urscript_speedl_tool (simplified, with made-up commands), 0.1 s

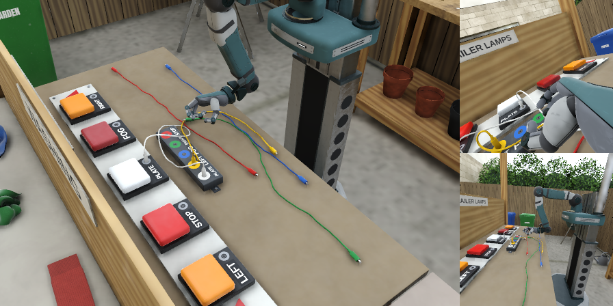R -105 906 1163, -28 36 -89, -96 -11 25, 17, tips 17 25 106, 17 69 108, 7 43 74. Base. Camera 1005, 0 67 74, 100 0 0

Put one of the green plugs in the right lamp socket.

speedl(in_tool([0.003, 0.045, -0.080, -0.09, -0.71, -0.63]), a=5)
rq_move(211)
set_thumb([0.000, 0.000, 0.000])
set_index([0.000, 0.000, 0.000])
set_middle([0.000, 0.000, 0.000])
set_base([0.000, 0.000, 0.00])
